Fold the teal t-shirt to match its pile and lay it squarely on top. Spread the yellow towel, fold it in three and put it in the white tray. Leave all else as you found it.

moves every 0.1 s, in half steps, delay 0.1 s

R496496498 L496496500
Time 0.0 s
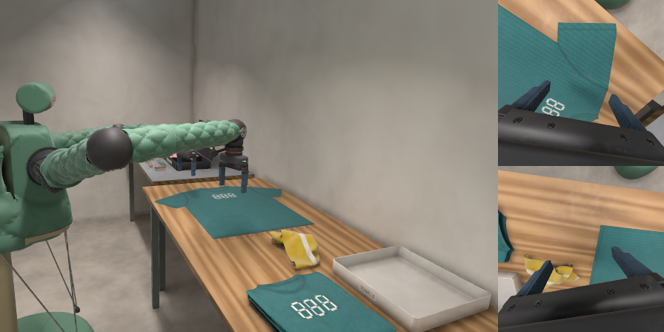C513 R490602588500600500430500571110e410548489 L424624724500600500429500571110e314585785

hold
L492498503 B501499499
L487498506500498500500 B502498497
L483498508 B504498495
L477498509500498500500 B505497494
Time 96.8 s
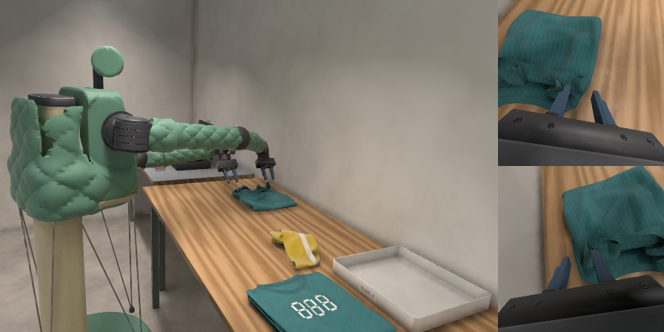C513 R537640772525574438409495458040e489568686 L485641749536574443411508454040e342623788

R498492484510500503500e507498493 L511490491509500507500
R499490474517500506500 L518488484515500508500
R496490470521500508497 L522488479520500512500
R496490466525500509497 L525488477524500515500
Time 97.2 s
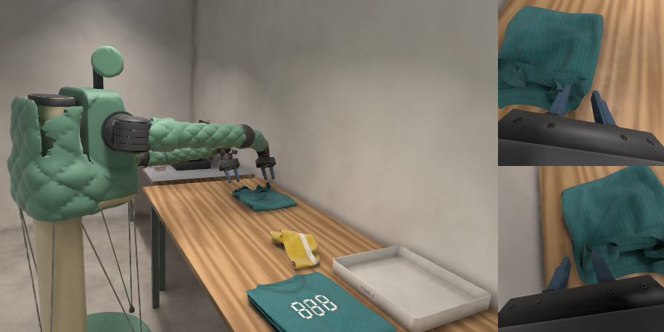C513 R537640770523579443409496458040e496564679 L488640747533579448411507455040e346620789

R496492464529500511500 L525488477526500517500
R500494464530502512500 L523492477526500519500
R502496466530502512500 L523496475526500519500e575454487
R504498465530500512500 L521498473526502519500
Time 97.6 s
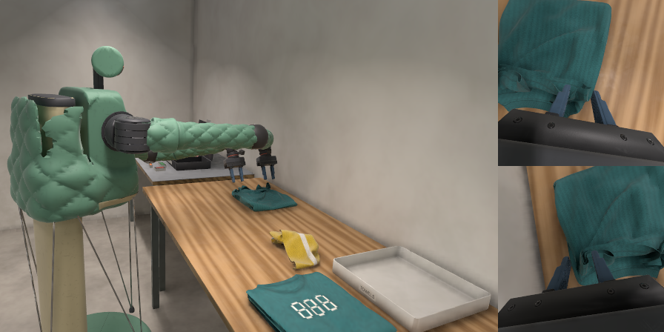C513 R536638763518590460410499457037e510561660 L493638743522590463411504456040e359611788

R506500467530500512500 L517498472526502517500
R508502467530500512500 L514502468526500515500
R512506466528500513500e524524435 L514506466528500515500
R514516464528500513500e522526431 L514516464528500515500
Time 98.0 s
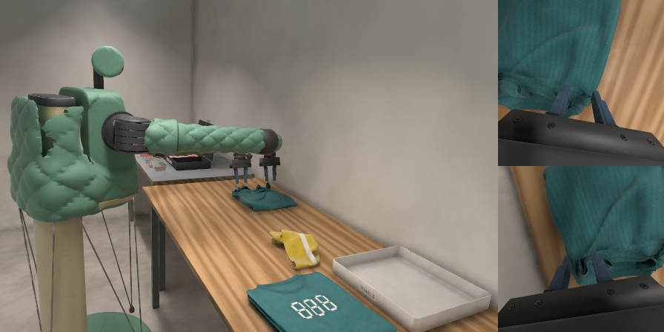C513 R538639757510597479410500457037e520563640 L497639737511597479410501457040e373603785

R514526464528500513500 L514524466528500513500
R509534475528500513500 L509534475526500513500
R505534487526500513500 L505532487524500511500
R498540496517500510500 L498540498517500508500e529498476
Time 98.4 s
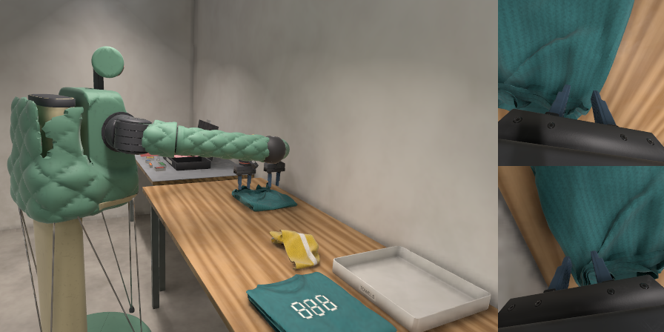C513 R542644749500600502410501457037e525569623 L501644729499600502410500457040e386598779

R494540503511500505500 L495540505511500505500
R493532509506500501500 L493532509506500501500
R493524507504500502500 L493524507504500502500
R495508505502500502497 L494510503
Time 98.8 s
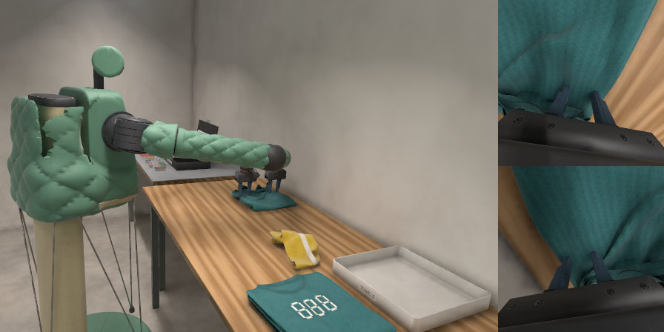C513 R541654749495599511410500457037e525576619 L501653730495599511410500457040e388599776

L496502498
hold
L498498500
R498498500
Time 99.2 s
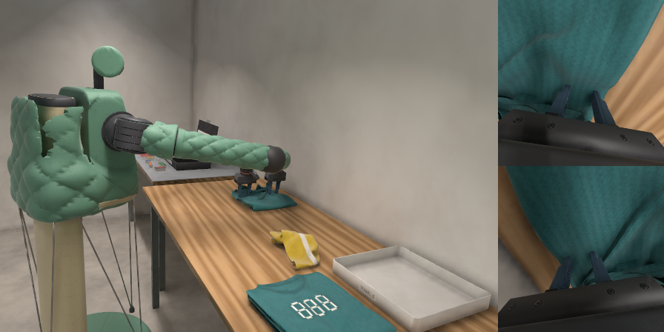C513 R541655749494599512410500457034e525577619 L501655730494599512410500457040e389599776

hold
hold
R496496498500500500503
hold
R498496500
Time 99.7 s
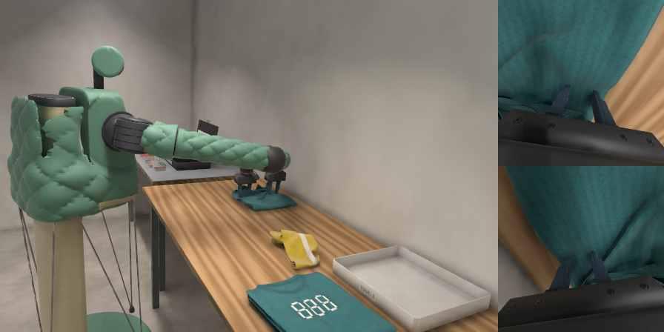C513 R541655749494599512410500457034e525577619 L501655730494599512410500457040e389599776

R498496500500500498497
L496496502
hold
R498496500500500500509 L496498502
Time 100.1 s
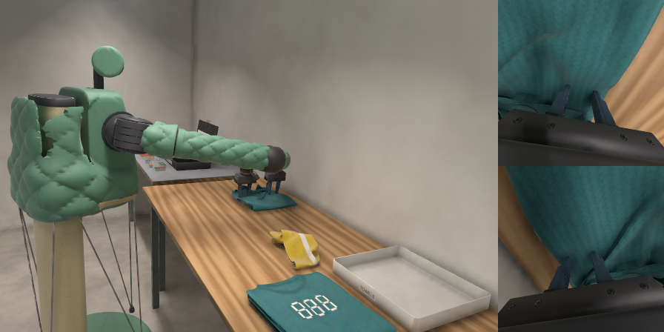C513 R541655749494599512410500457037e525577619 L501655730494599512410500457040e388599776

L496498500
hold
hold
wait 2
R495496505 L495496505
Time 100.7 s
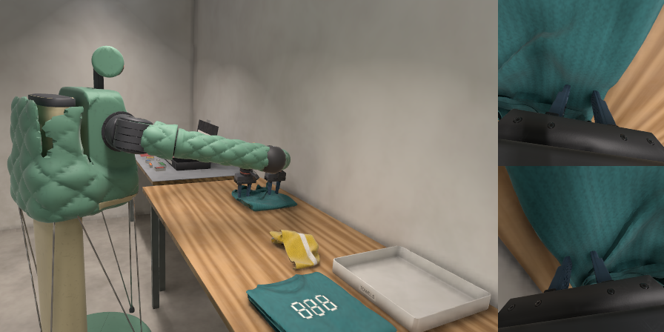C513 R541655749494599512410500457036e525577619 L500655731494599512410500457040e388599776

R491496509 L493496509
R488498516 L490498515
R486498520 L488498520
R487496524 L487498522498500498500
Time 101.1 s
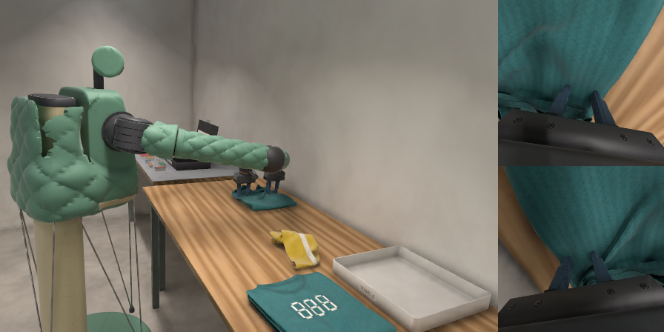C513 R540655752494599512410500457036e524577621 L499655733494599512410500457040e387599777

R485496526498500498500 L487498524
R483496528 L485498526
R485496526e486504548 L485496524e489498509
R485498524 L485496524498500498500e489498509
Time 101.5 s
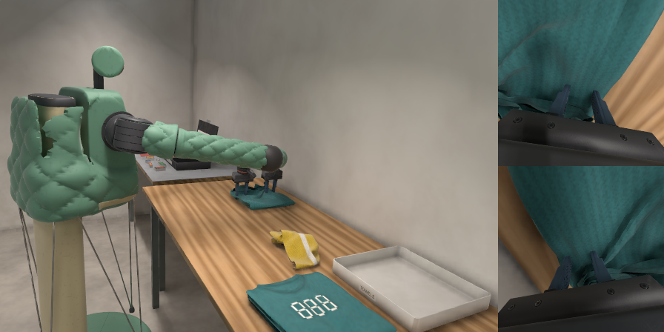C513 R537655758495599511410500457036e523577627 L496655739495599511410500457040e383600780

R483496528498500500500 L485496526
R485496526498500498500 L485498528
R485496526 L485498526498500498500
R483498526498500498500 L485498526
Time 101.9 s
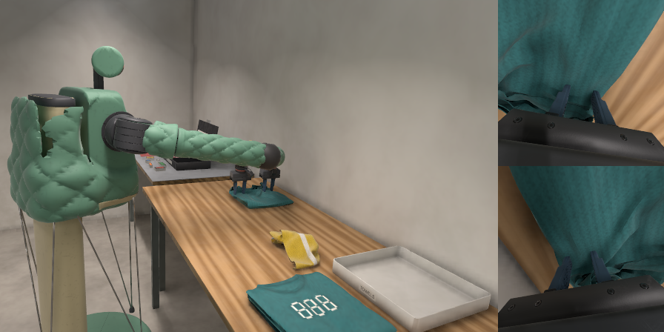C513 R534655764495599510410500457036e521577633 L494655744495599510410500457040e378599783

R485498526496500498500 L485498526496500498500
R485496526496500497500 L485498526496500498500
R485496526496500497500 L485498526496500497500
R485498526496500497500 L485498526496500497500
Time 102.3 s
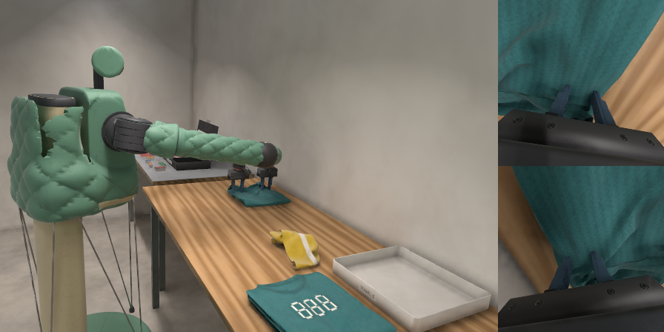C513 R531656769497600507410500457036e518577640 L491656750497600507410500457040e373600786

R485498526496500497500 L485498524496500498500e487504506
R485498526496500498500 L485498524496500498500e489502505
R485498526496500498500 L485498526496500497500e485506506
R487498522496500497500 L487500524496500497500e487506506
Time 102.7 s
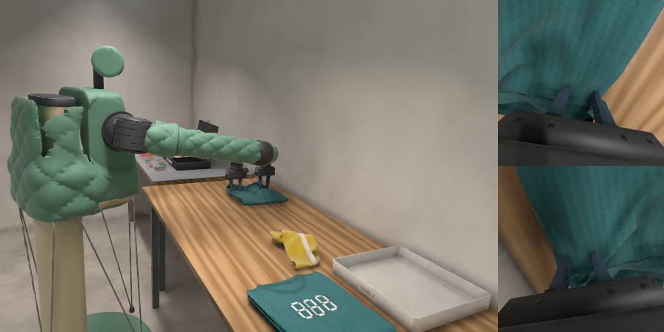C513 R529656775498600503410500457036e515577648 L488656756499600504410500457040e368600789

R486496520496500497500 L489500522496500498500
R490496515 L490498517496500498500
R491496511498500498500 L491498511
R495498505
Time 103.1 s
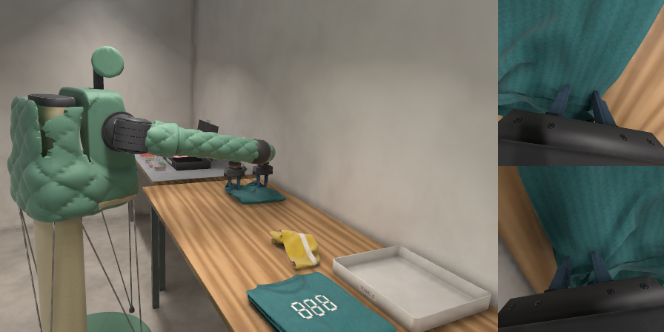C513 R527656779500600501410500457036e512576654 L486656760500600500410500457040e364600791

hold
hold
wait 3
R498498500
hold
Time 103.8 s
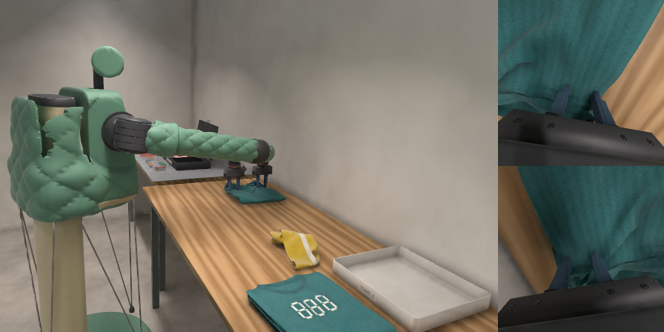C513 R526656780500600500410500457036e511576655 L486656760500600500410500457040e363600792

hold
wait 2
R498488498 L498488500
R498478498e490494517 L498480500
R498468498 L500470498
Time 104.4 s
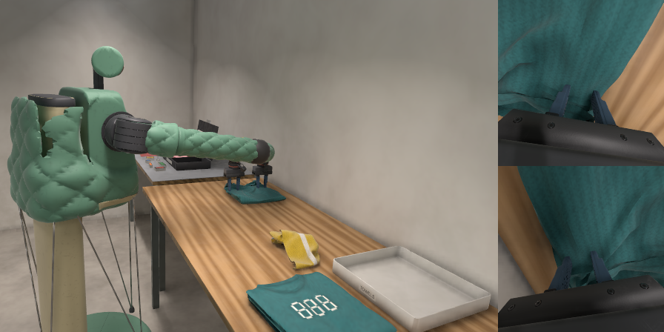C513 R526656780500600500410500457036e511576655 L486656760500600500410500457040e363600792

R500460498 L500462498498500500500
R500454498494500499500 L498454498494500497500
R502452498487500495500 L498452498487500495500
R502452502483500492500 L494452499483500492500
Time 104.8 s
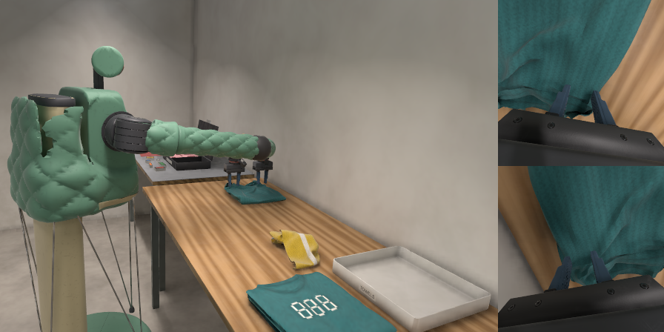C513 R526649780500600500410500457036e512571656 L486650760500600499410500457040e362598793

R505452505479500491500 L492450499479500491500
R505454509479500491500 L488454501479500491500e477502509
R505460511483500490500 L486462504483500492500e481504506
R507466509487500492500 L488470501487500494500e488510501
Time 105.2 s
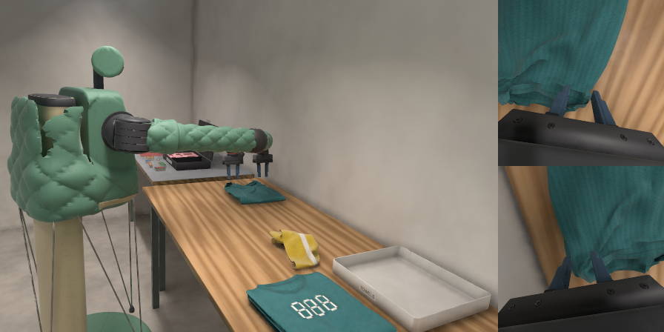C513 R528640781506599486410499457036e507565664 L485639760507599486410500457040e357597795

R504476503489500495500 L492478497489500495500e494510499
R502486500 L496488498
hold
R500498498500500498500
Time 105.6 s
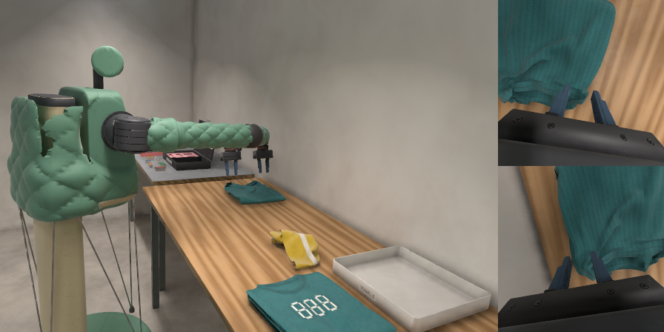C513 R529634783510597477410499457036e503562670 L483634761511597477410500457040e353598796

hold
L500496498
hold
L500496496
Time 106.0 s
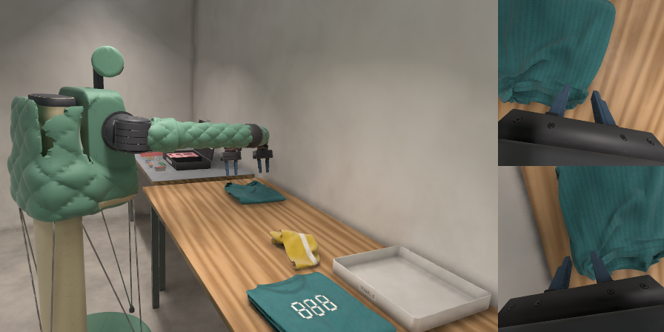C513 R529634783511597477410500457036e503562671 L483634761511597477410500457040e353598796

L502496496
L502496496
hold
hold
hold
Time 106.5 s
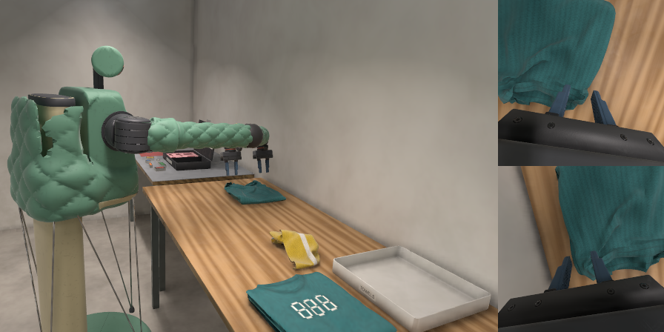C513 R529634783511597477410500457036e503562671 L483634761511597477410500457040e354598796

R498498498500494502500 L498498500500506498500
R496500500500488502503 L498500502502512498500
R494502503500482504500 L497502504504518498500
R495502505500476504504 L497502504504524498503
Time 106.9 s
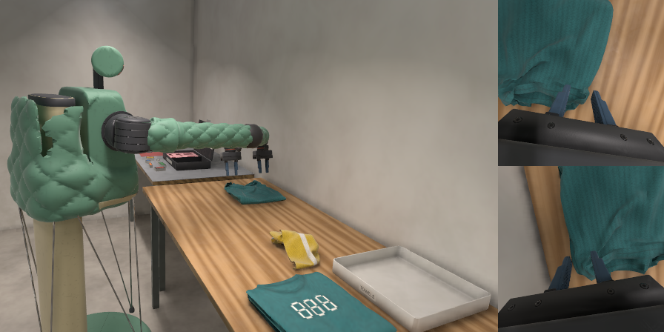C513 R529634784511597477412499453036e503562671 L483634761511597477408501461040e353598796

R495502507501472506500e479510527 L497504506503528496500
R493504509501470506500 L497504508505532495505
R493502509501468506500 L495506509505532495500
R493504507499466506503 L495504509505532495506
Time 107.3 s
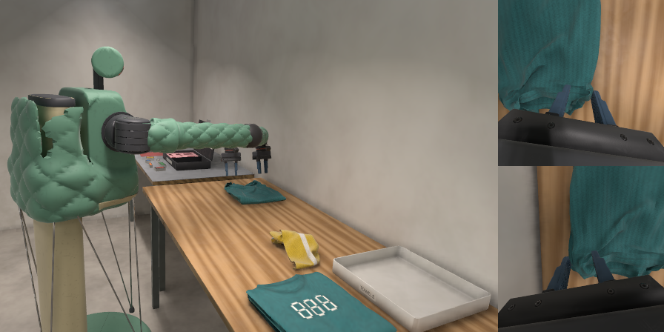C513 R527636786512597480425495434040e502562672 L482636764509597478401505484040e353598797

R495504507499466506500 L495506509505534495500e512494497
R493504509501468506500 L495504509505532495500e514494496
R495504507501468508500 L495504509505532495500e512496497
R493506507501468508504 L495504509505532495503
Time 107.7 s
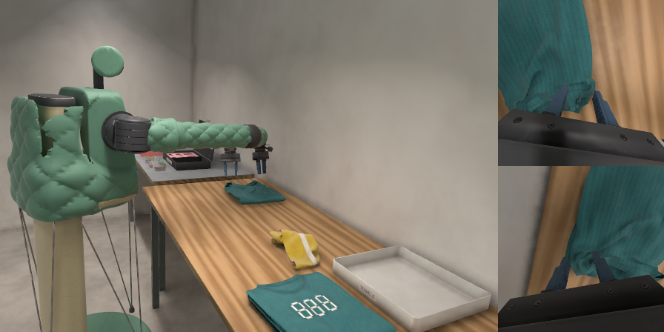C513 R526637789512598482445492417043e502562673 L481638766507598480401509508046e353596797

R493504507501468506500 L497502508505532495500
R493504507501466506500 L497504508506532497500
R493506509501466506500 L495504509506534497500
R493506509501468506504 L495504509505534495503
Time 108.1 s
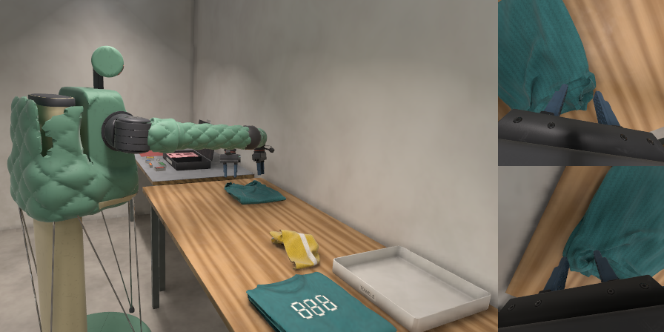C513 R525639791511598485468489406047e501564673 L480639769505598482406511533049e353595798

R491504507499468506500 L497506508505532495500
R491502507499468506500e473514527 L497506508505532495500
R491504507501466508500e476514531 L497504508505532495500
R495502507501468506503 L495504511505532495503
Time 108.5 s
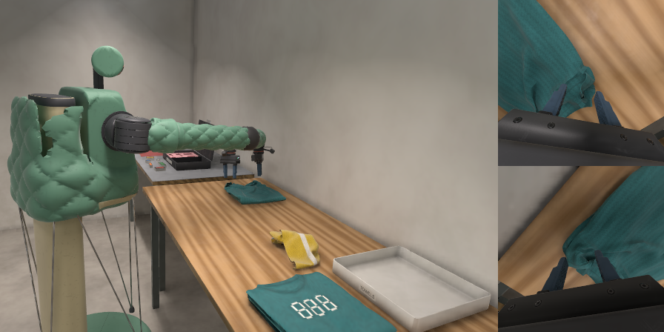C513 R523641793509599487492488401051e500565675 L480641771504599485418512556052e352594798

R495504507501468506500 L495504509505532495500
R493504507501468506500 L497504508505532495500e508494499
R493504507501468506500 L497504508505532495500
R493502507501468506503 L497504508505532495500
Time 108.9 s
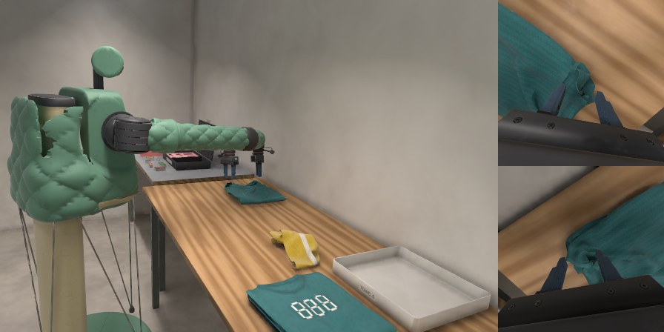C513 R522643795507599489517488402054e499566676 L479643773504599487435512575055e351593799

R493504507501470506500 L497502508506530497500
R493504505501474506500 L499502506504526498503
R494502503500480504500 L498502504504520498500
R496500500500486504500 L498502502502514498500
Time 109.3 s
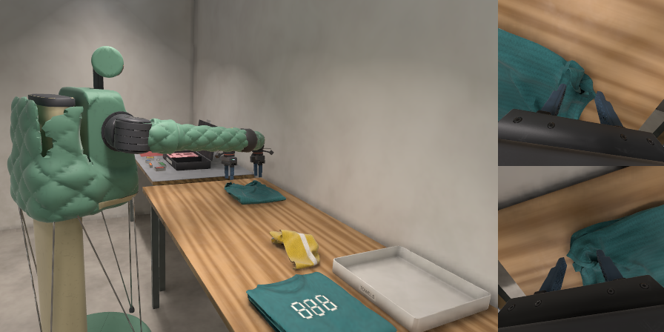C513 R521644797505599491538489408057e497568677 L478644776505599490452511587056e351592800

R498498498500492502500 L500498500502508498500
hold
hold
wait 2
R500500498 L504498481
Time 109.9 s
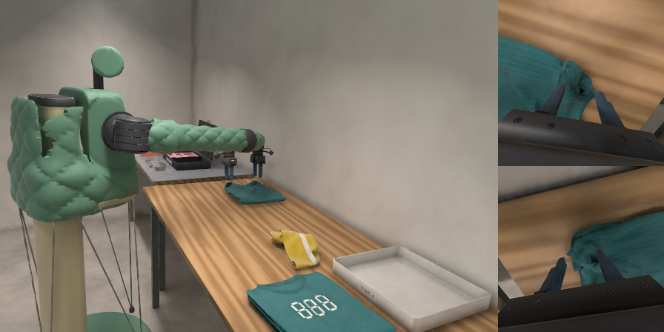C513 R521644798505599491543490410057e497569678 L478644776505599490457511590058e350592800

R500502498 L510500467500500502500
R500504498 L510504469
R502506498 L508508479
R502508498 L503516488
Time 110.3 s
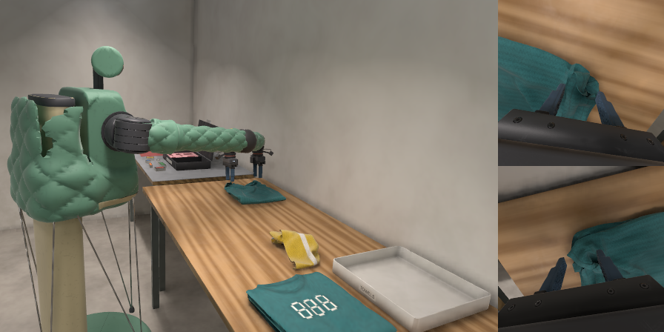C513 R521645798505599491543490410057e496569678 L480645772504599490457510590058e353592799

R502508498 L499522494
R502510498 L500524496
R500512498 L500524498
R500512498e468516532 L495516507e507506495
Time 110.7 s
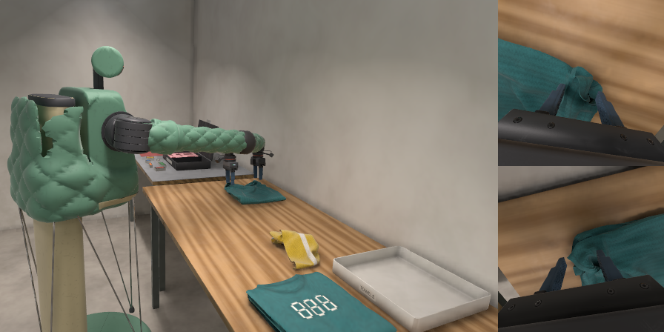C513 R521648798505599491543490410057e495571679 L480650770504599490457511590058e353595798

R500512498 L490508517
R498512498500500500500 L489500524
R496516498 L487504524
R498520498 L490510519
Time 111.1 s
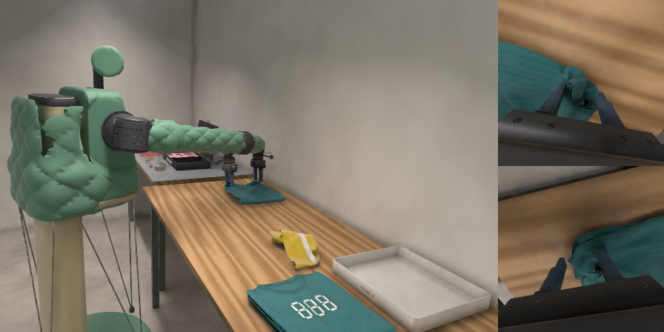C513 R521652799504599491543490410057e494572680 L479653774504599490457511590058e351595798

R500522496 L493518511
R500514496 L496512502
hold
hold
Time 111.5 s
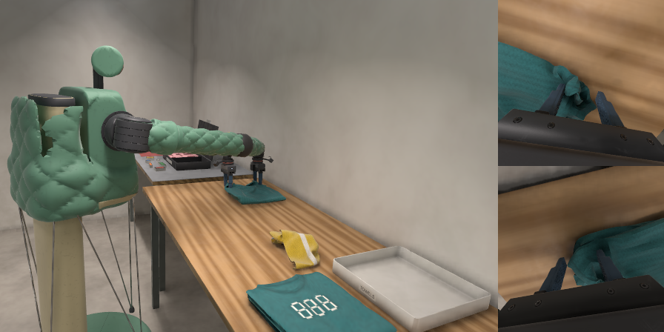C513 R521656799504599490543489410057e493575681 L477656777504599490457511590058e349596798

hold
hold
hold
R501496494
R501496494
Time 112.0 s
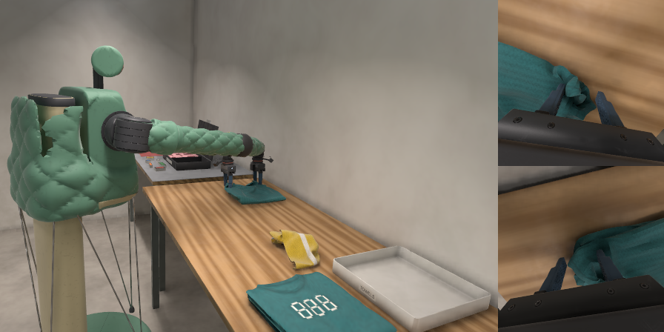C513 R521656799504599490543490410057e493575681 L477656777504599490457511590058e349596798

hold
hold
hold
R500498496 L500498498
R500502496 L500502498
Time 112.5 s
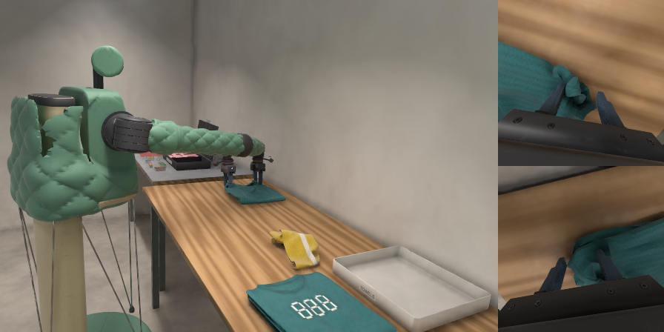C513 R521656799504599490543490410057e493575681 L477656777504599490457511590058e349596798

R500504496 L502504496
R500504496 L502504496
R499504494 L500504498
R497504494 L500506498
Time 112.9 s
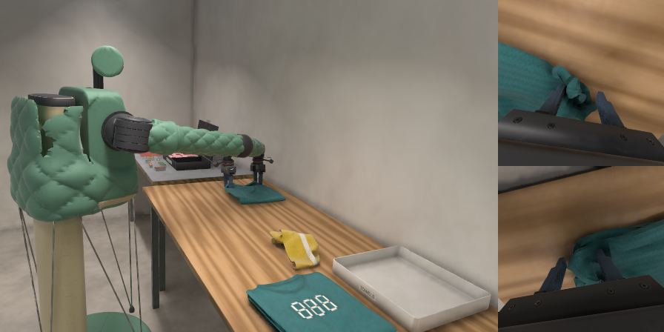C513 R522658799504599490543490410057e493576681 L477657777504599490457511590058e349597798

R500504496 L500506496
R500504496
R500504496
R500504496 L500502498
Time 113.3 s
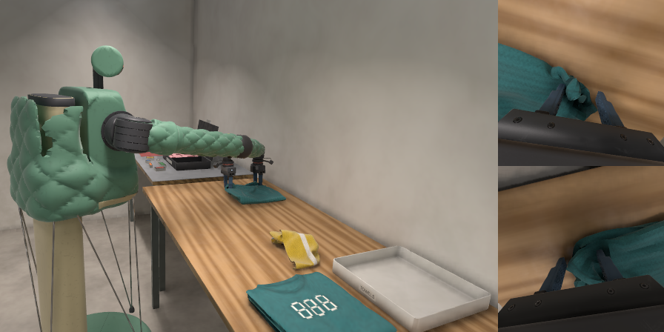C513 R521659798504599490543489410057e493576681 L477658777505599490457511590058e349598798

L500504498
hold
R500504496
L500502496
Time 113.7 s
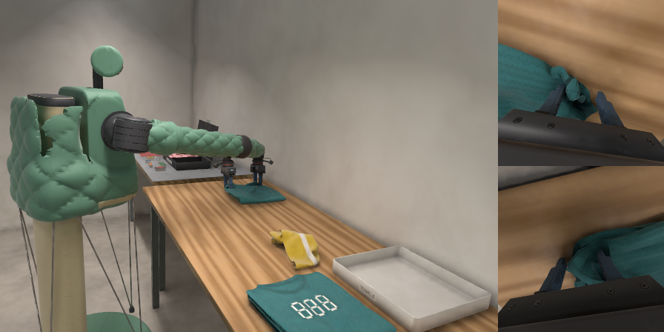C513 R521659798505599490543489410057e492577681 L477659777505599490457511590058e349598798

R499502494
hold
hold
hold
hold
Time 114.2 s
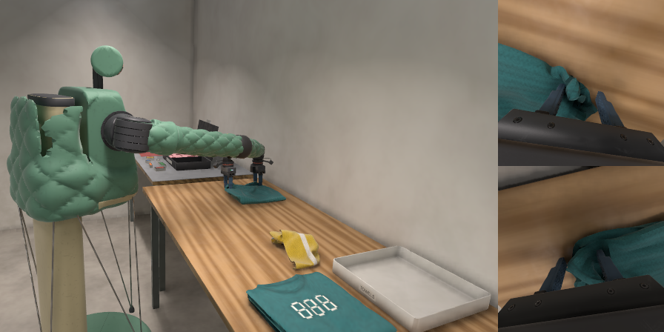C513 R521659798505599490543489410057e492577681 L477659777505599490457511590058e349598798

L500504496500500500500
R500504496 L500504496498500500500
L500502496496500500500
L500502496498500498500
L500504496498500498500
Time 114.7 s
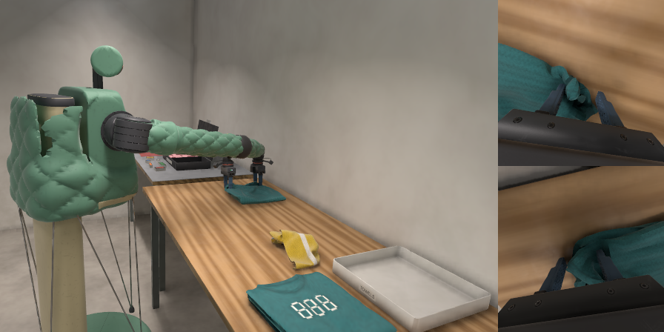C513 R521659798505599490543489410057e492577682 L477659776505599488457513589058e349599798

R499502494502500500496 L502502496498500500495
R501504492
R501504492500500502490 L503502494500500500491
R501502492 L503502492
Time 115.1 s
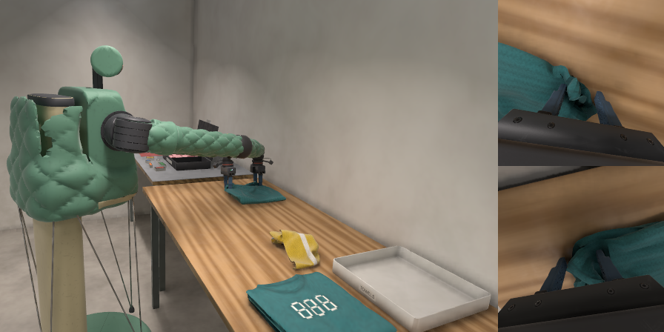C513 R522659798505599490543489410056e492577681 L477659776506599487457515589053e348599798

R499504494502500502497 L501502494500500500495
R501504492 L501502494
R501504492502500500495 L501502494502500502496
R501502492 L501502494
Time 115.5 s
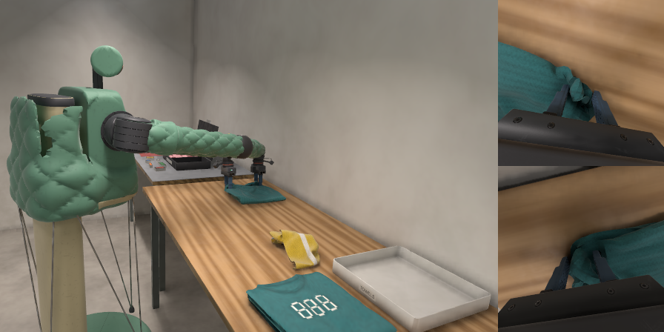C513 R522659797505599490543489410040e493577680 L478659775506599486457515589041e349599797

R501504492500500502496 L501502494502500500495
R501504492 L501504494
R499504494502500500495 L501504494500500502496
R501504492 L501502494500500502500
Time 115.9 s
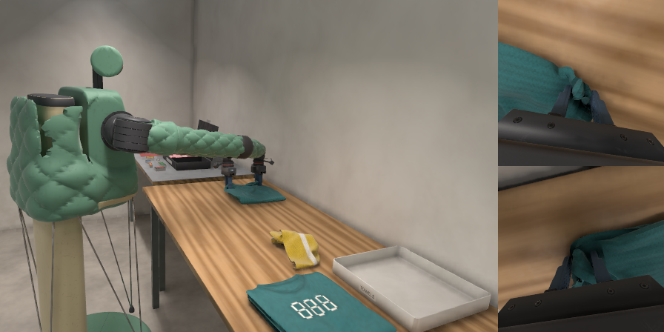C513 R523659796504599490543489410031e494577680 L478659774507599486457515589032e349600797

R501504492502500500496 L501502494502500502495
R501504492
R501504492500500502495 L502504496500500500495
R501502492 L501504494
